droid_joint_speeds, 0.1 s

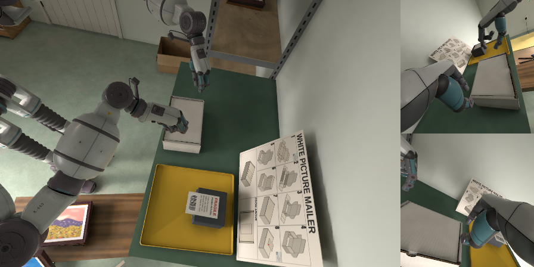R joints 77 37 -65 123 11 -88 75, 714 -42 1002, 35 4 -94, 93 -9 35, 16, tips 21 32 153, 23 82 154, 8 54 92. L joints 89 57 -69 98 95 -48 -24, 762 208 997, 10 -15 -98, -55 82 -18, 10, tips 21 -37 154, 23 -81 155, 9 -54 93. Torso joints 482. Base. Camera 776 -448 1692, 3 51 -86, 98 14 12

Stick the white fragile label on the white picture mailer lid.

[-0.25, 0.43, -0.04, 0.17, -0.85, 0.40, 0.42, 0.88, 0.004, 0.055, -0.003, 0.009, -0.054, -0.015, 0.000, 0.000, -0.012, 0.04, -0.07, -0.01, -0.01, -0.06, 0.00, 0.08, 0.97, 0.002, -0.012, 0.000, 0.001, 0.012, 0.000, 0.000, 0.000, 0.000, -0.006, 0.000, 0.000, 0.00]
